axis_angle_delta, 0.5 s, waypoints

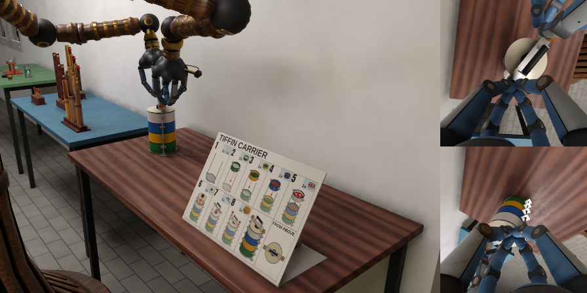R 644 -66 226, 15 27 -95, -88 47 0, 7, tips 0 -14 179, 11 -2 178, 2 12 179, -9 0 178. L 712 58 226, -15 -27 -95, -71 -64 29, 10, tips 0 16 178, 7 0 177, -1 -14 179, -11 0 178. Base. Camera -442 -1136 581, 75 57 -34, 60 -80 0

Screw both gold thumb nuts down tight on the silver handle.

right position: -2.4 1.3 0.1; rotation: -0.59 -0.72 -0.37 4.5; gripper: 0.0; thumb: 0.0 0.4 -0.2; index: -0.3 0.1 -0.2; middle: -0.2 -0.4 -0.2; ring: 0.2 -0.1 -0.1
left position: 0.3 -0.7 -0.1; rotation: 0.54 0.75 -0.38 4.4; gripper: 0.0; thumb: 0.0 -0.1 -0.1; index: 0.0 0.0 0.0; middle: 0.1 0.4 -0.2; ring: 0.2 -0.1 -0.1
base: 0.0 0.0 0.0
